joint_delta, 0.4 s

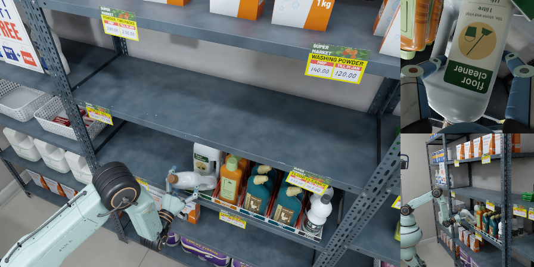R joints 30 55 117 -28 -98 -88, 582 -208 146, 98 -1 18, 2 100 -4, 113, tips 0 -50 147, 61 37 147, -61 39 145. Torso joints 313. Base. Camera -35 -556 1071, 66 30 -69, 42 -91 0

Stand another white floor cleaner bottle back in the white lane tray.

R492473523522527525485t500514499i494494501m503493501 B500500500
